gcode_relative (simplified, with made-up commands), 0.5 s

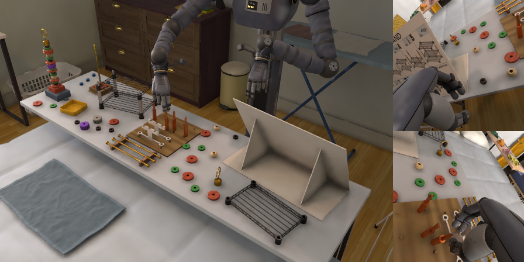R 633 -192 129, 0 0 -100, 82 58 0, 18, tips 15 31 123, 23 64 124, 6 65 124, -10 41 65, -21 39 58. L 420 120 176, 0 0 -100, -99 -17 0, 28, tips 15 -25 124, 24 -68 125, 6 -68 125, -10 -40 66, -21 -39 60. Base. Camera 1816 621 982, -72 -40 -57, -49 87 0

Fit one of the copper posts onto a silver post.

T1 G91 G1 X0.0 Y0.1 Z-38.0 A0.0 B0.0 C0.0 S27.9
T1 M100 (thumb) 0.0 -7.6 2.3
T1 M100 (index) -0.1 3.6 1.1
T1 M100 (middle) 0.0 3.5 2.0
T1 M100 (ring) 0.1 0.1 1.0
T2 G91 G1 X0.0 Y0.0 Z0.0 A0.0 B0.0 C0.0 S28.0
